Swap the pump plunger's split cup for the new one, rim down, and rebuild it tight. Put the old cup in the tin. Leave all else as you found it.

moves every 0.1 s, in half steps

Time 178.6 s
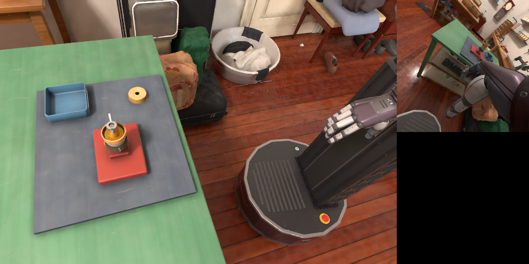C556 R600617332500600500401500486080t513490603i518589604m503590605r489590602l476588586e644575401

hold
B504500501
B513501504
B525503509
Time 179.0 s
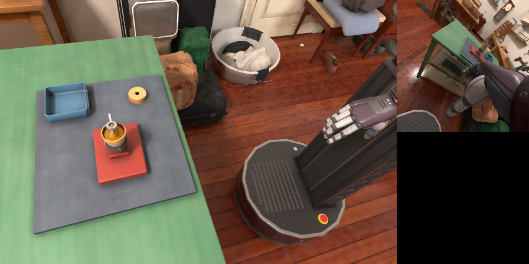C556 R598617331499600500401499485080t513490603i518589604m503590605r489590602l476588586e641575400

B538505513
B548505516
R494502497 B555506518
B559507519
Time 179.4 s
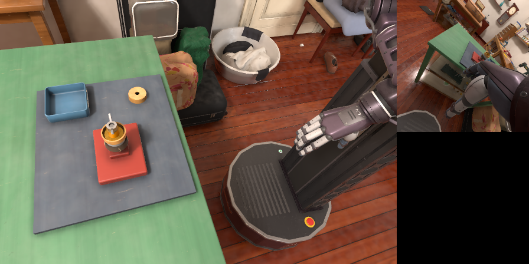C556 R578617322500600500402500480080t513490603i518589604m503590605r489590602l476588586e620575394

B561507520
R502500498 B560507520
B557507519
B551506517
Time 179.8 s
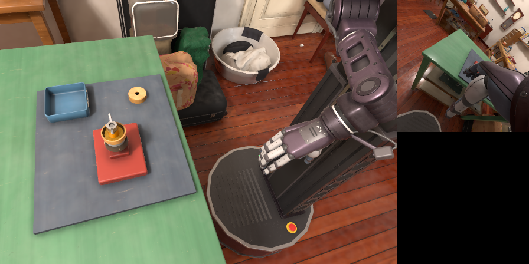C556 R556617311500600500403500474080t513490603i518589604m503590605r489590602l476588586e594575386

B542505514
B530503510
B518502506
hold
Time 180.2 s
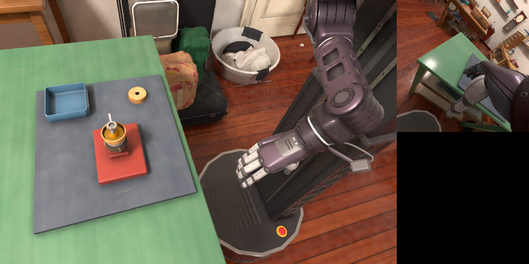C556 R546618305500600500404500472080t513490603i518589604m503590605r489590602l476588586e580575380

hold
hold
hold
hold
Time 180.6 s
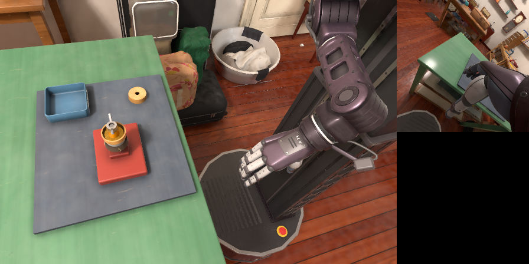C556 R548617306500600500404500472080t513490603i518589604m503590605r489590602l476588586e580575380

hold
hold
Ri501500500r500489501l500497502
Rm501500500r500467495l501480506
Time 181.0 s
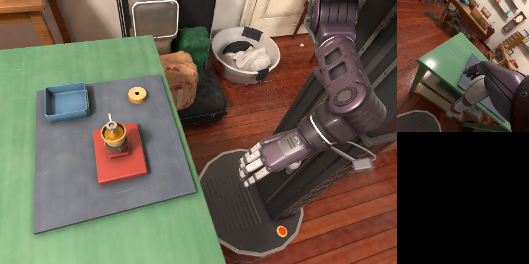C556 R547617305500600500404500472080t513490603i518589604m503590605r489583603l476586587e580575380

Ri502500500m502500500r501449473l505453495
Rr502457459l506449471
Rr502479460l504468461
Rr501495481l501491473
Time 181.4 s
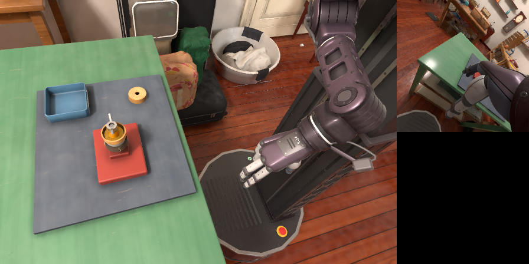C556 R547617305500600500404500472080t513490603i520589604m505590605r491534560l482531558e580575380

Rl500501487
Rr500500498l500501496
R498500498r500501497l500501497
R493496493494500505500
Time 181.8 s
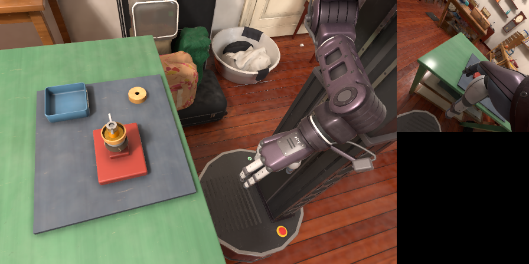C556 R547617305500600499404500472080t513489603i520589604m505590605r492534556l482533551e580575380

R484490484487502509500
R473484473479502514500
R464476462472502519500e472506501
R461466452462500524500e462506502
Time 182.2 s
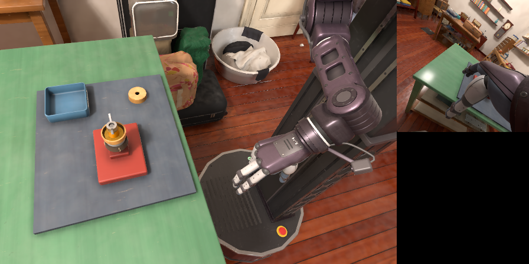C556 R542614300490599487404487474080t513489603i520589604m505590605r492534556l482533550e577576380

R460454442455498527500e458506502
R463444436446492526500e454506503
R470436429440484526500e448506506
R484430427436474523500e442504506
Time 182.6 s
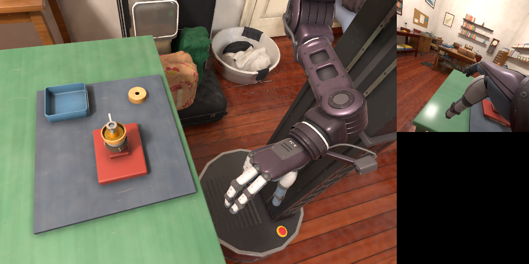C556 R534601284474581447412458479080t513489603i520589604m505590605r492534556l482533550e568577380

R502426427434464519500e436500505
R523430433437452513500e430498507
R544440441443440508500e424494506
R562460457456428501500
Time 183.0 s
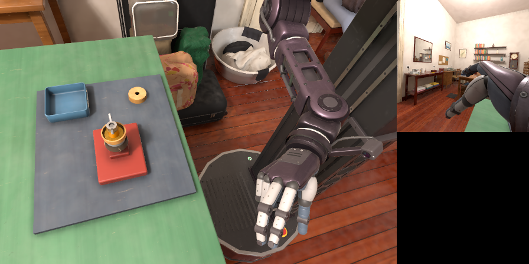C556 R540586270494549413425440471080t513489603i520589604m505590605r492534556l482533550e554577381

R574484476471420493500
R576512498491416489500
R568538519510418485500
R551564541532424482500
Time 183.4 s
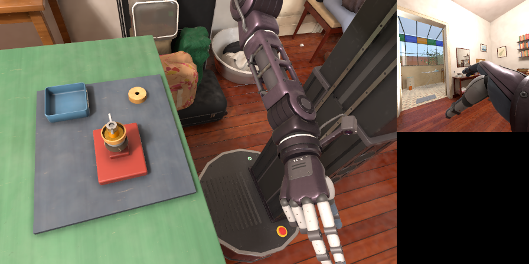C556 R557590271546545423447445436080t513489603i520589604m505590605r492534556l482533550e538573383

R525584562551434485500
R494592577565448489500
R461596587576466494500e415452513
R425594590585488501500e417446513
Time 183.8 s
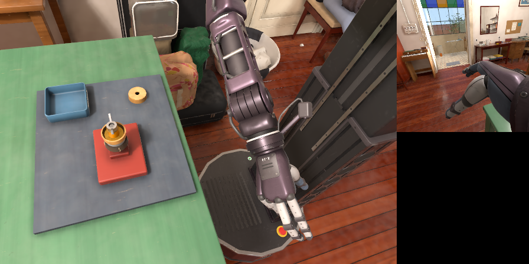C556 R555610289568566468469487406080t513489603i520589604m505590605r492534556l482533550e521565386

R397582591583506507500e425442514
R377566592580522514500e431440515
R361548589573534520500e437438515
R346530585565546527500e443438516
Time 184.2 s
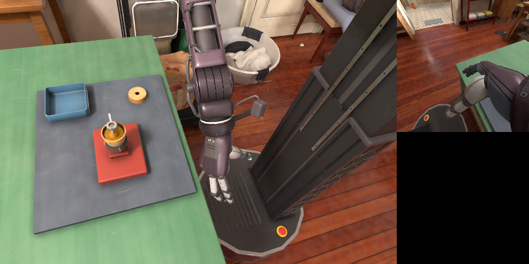C556 R528623308558581497452532418080t513489603i520589604m505590605r492534556l482533550e507554389

R342512579554552534500e449440515
R345496573542556538500e455442515
R348480569532558539500e461444514
R358468563524558540500e467448516
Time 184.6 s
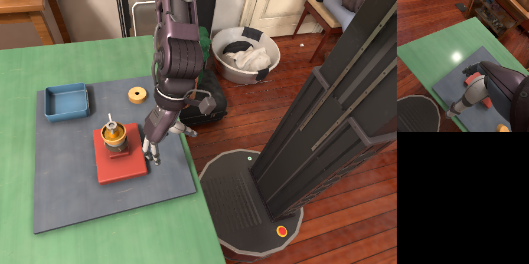C556 R500622322539592503421535450080t513489603i520589604m505590605r492534556l482533550e498542393

R371460556516552540500e473452513
R386456548510546539500e479458510
R404454540506540536500e483462508
R421456533501534530500e487470509
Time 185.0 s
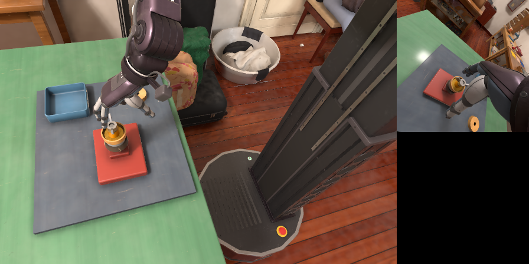C556 R472613334512599502402512486080t513489603i520589604m505590605r492534556l482533550e493533396

R440462524499528524500e491478507
R460472518498520518500e495484507
R475482511499512512500
R490490505
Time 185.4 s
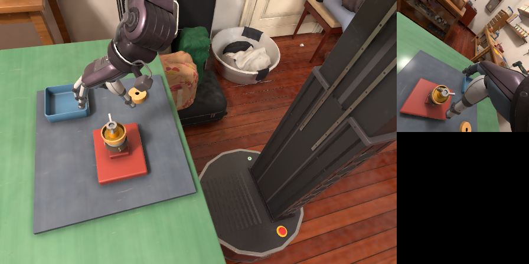C556 R464608338500600500400500498080t513489603i520589604m505590605r492534556l482533550e492529397

R498496500
hold
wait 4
R506498497
R508498497
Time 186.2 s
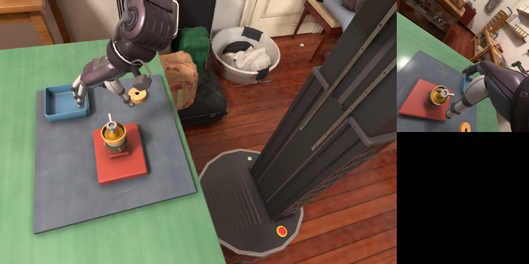C556 R464608338500600500400500498080t513489603i520589604m505590605r492534556l482533550e492529397

hold
hold
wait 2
Re498500500
hold
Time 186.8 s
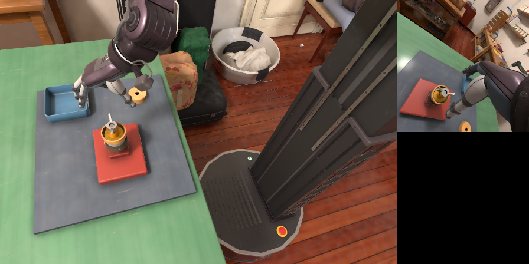C556 R464608338500600500400500498080t513489603i520589604m505590605r492534556l482533550e492529397

Re496504504
Re495506507
Re495510507
R502496498e495510507
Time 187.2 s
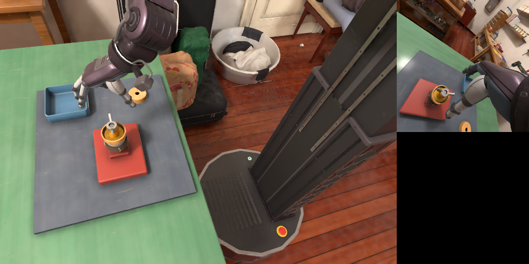C556 R464608338500600500400500498080t513489603i520589604m505590605r492534556l482533550e491530398

R502496498e495510507
Re495512507
Re495514509
Re495516509
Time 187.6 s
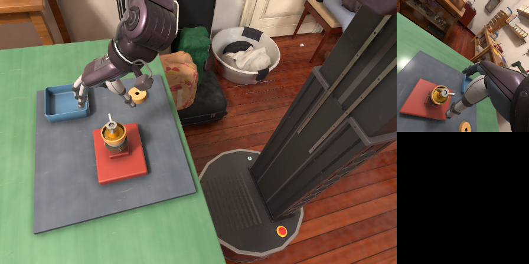C556 R464607338500600500400500498080t513489603i520589604m505590605r492534556l482533550e490533399

Re495516509
Re495514509
Re495514507
Re495516509
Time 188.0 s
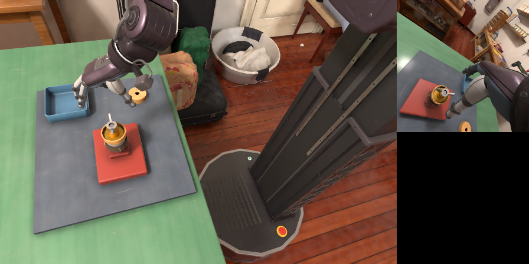C556 R464608338500600500400500498080t513489603i520589604m505590605r492534556l482533550e489536401

Re495518509
Re495520509
Re497520508
Re497516506
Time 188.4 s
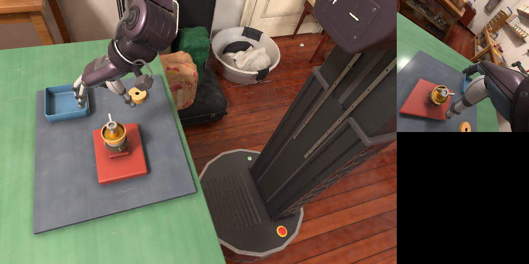C556 R464607338500600500400500498080t513489603i520589604m505590605r492534556l482533550e488540403

Re497516506
Re497518506
Re496514504
Re496508502
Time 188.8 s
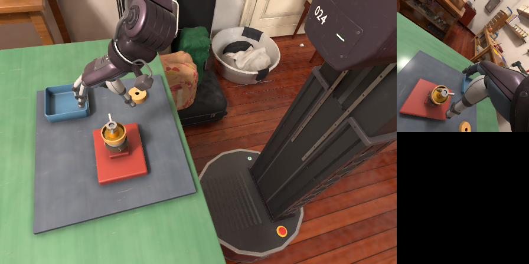C556 R464608338500600500400500498080t513489603i520589604m505590605r492534556l482533550e487543404

Re498506502
Re498506502
Re502504502
Re502500500
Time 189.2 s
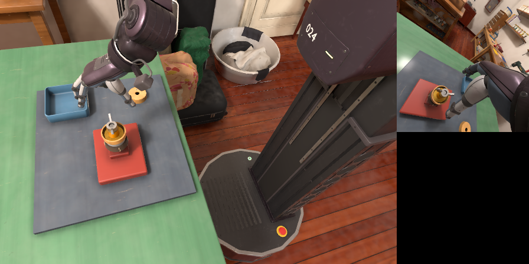C556 R464607338500600500400500498080t513489603i520589604m505590605r492534556l482533550e487544404

Re502504502
Re504508502
Re502510504
Re502506502
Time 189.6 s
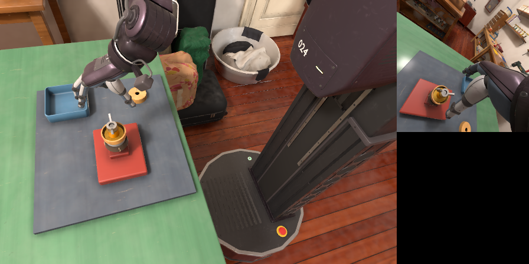C556 R464608338500600500400500498080t513489603i520589604m505590605r492534556l482533550e487545404

R502500498e502504502
hold
Re502504502
hold
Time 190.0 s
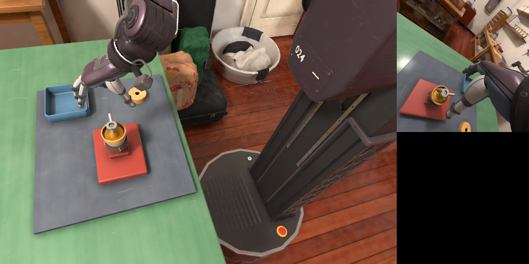C556 R464607338500600500400500498080t513489603i520589604m505590605r492534556l482533550e488546405

R504502500
hold
hold
hold
R489510491t500506501i500492501m500493500e499496488
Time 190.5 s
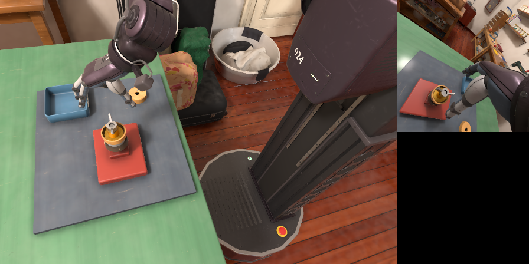C556 R464608338500600500400500498080t513489603i520589604m505590605r492534556l482533550e488546405

R476522482t500512501i500485501m500488500e497492474
R467530477t500513501m500488500e496492466
R465532476t500507501i500501500m500497500e498492462
R467532477t500511500i500496500m500495500r500500499l501500499
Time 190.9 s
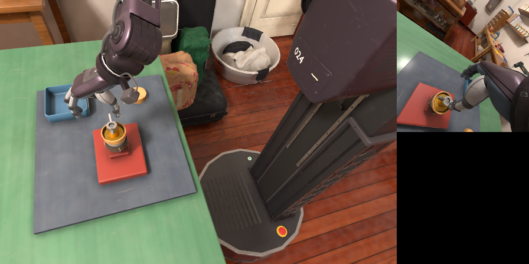C556 R458613334501600500400501498062t513502605i520576606m505578605r492534556l482533550e487545398

R474532481t500504500i500496500m500495500l501500500
R480536486i500497500
R489538491t500505500i500498500m500496500
R495538494t501518498i499492500m500492499r500500498l500500498
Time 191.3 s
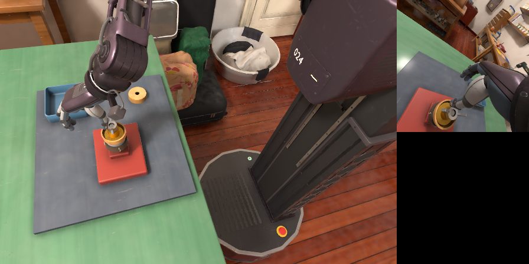C556 R453620332501600500400501498053t513507605i520574606m505573605r492534555l482533550e486549394

R500534496t500504500i500498500m500497500r500499500l500500499
R502520498t500493500i500502500m500502500r500500501l500499500
R504508500l500500501
Rl500500501
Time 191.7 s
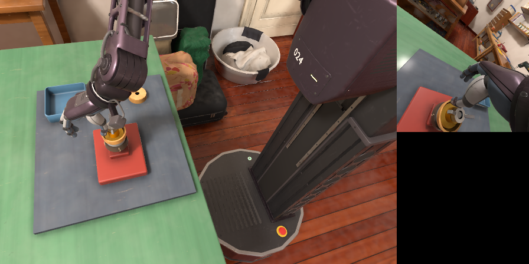C556 R453625331501600500400501498050t513509605i520572606m505571605r492534555l482533550e486553393

hold
hold
R510498497
R517498494
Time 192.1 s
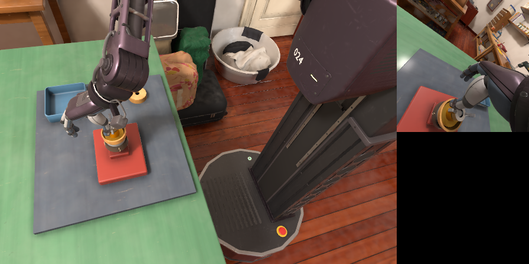C556 R454625331500600500400500498053t513507605i520573606m505572605r492534556l482533550e486553393

R522498496
R520498496
R520498498
R520500500t502496499e500496502
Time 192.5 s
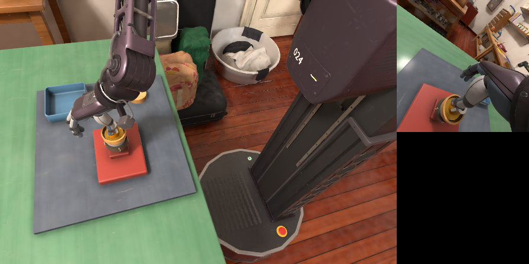C556 R457625331500600500400500498051t511509605i520573606m505572605r492534556l482533550e486552393

R521500504t502495499e500492504
R521502508
R522502516t502494500
R521500524t500495500
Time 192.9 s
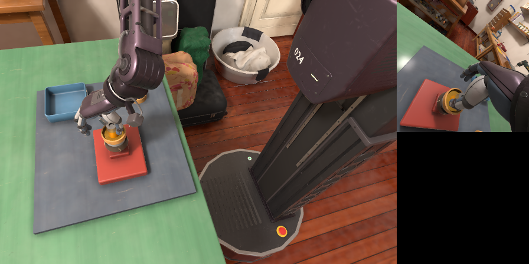C556 R460625333500600500400500498054t515505604i520573606m505572605r492534556l482533550e486551395

R512498535
R498498542t498498500
R478500543t497499500
R459498533
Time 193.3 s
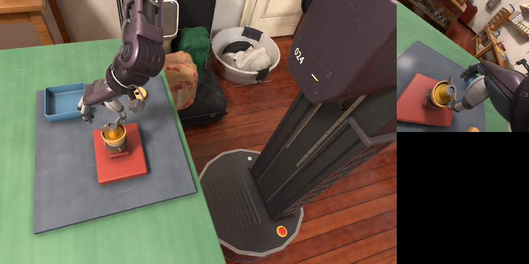C556 R458625341501600500400501498059t514501604i520573606m505572605r492534556l482533550e487551402

R448498506t497503500e500498498
R451498479t497505500e497496476
R471498475t498506500
R488498485t501507501
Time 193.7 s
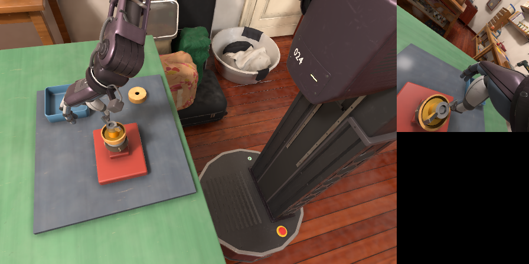C556 R450625339501600500400501498058t509502604i520573606m505572605r492534556l482533550e487551400

Rt502507501
Rt503507501
Rt503506500
Rt504505500
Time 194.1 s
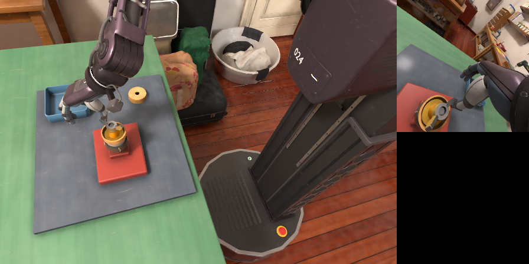C556 R450625339500600500400500498053t510507604i520573606m505572605r492534556l482533550e487551400

Rt504504500
Rt504503500
hold
Rt503502500
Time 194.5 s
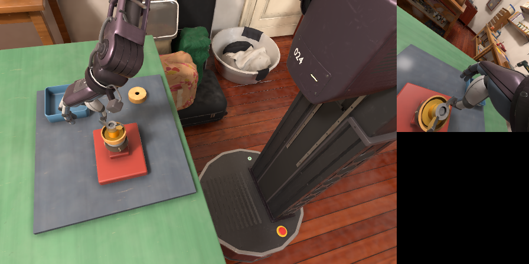C556 R450625339500600500400500498052t512508604i520573606m505572605r492534556l482533550e487551400

Rt503501500
hold
R501498488t503500500
R498498464
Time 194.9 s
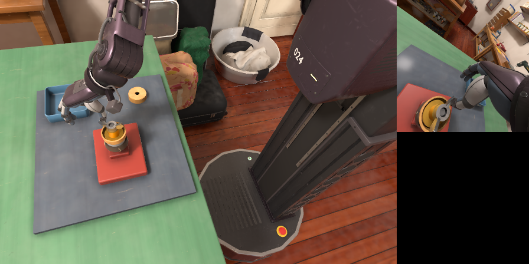C556 R450625338500600500400500498052t513508604i520573606m505572605r492534556l482533550e487551399

R507498449
R531498448t503500500
R553498468t503499501
R562500499e500494504
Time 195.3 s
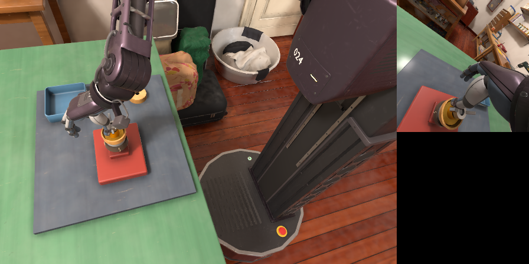C556 R454624331500600500400500498051t512509604i520573606m505572605r492534556l482533550e486552393

R553500527t504497500e501492526
R534500551t502496500e503492548
R504500558t499496499e505492550
R473500551t497496500
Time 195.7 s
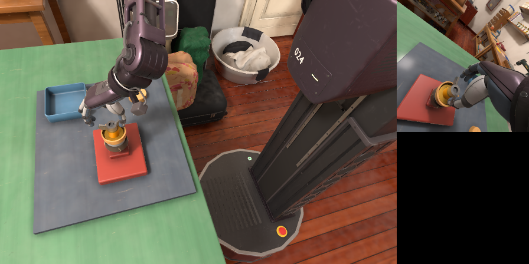C556 R460625340500600500400500498054t518506605i520573606m505572605r492534556l482533550e487550400

R453498529t495497500
R444498502t494500500
R451498473t494503500
R470498449t495506500
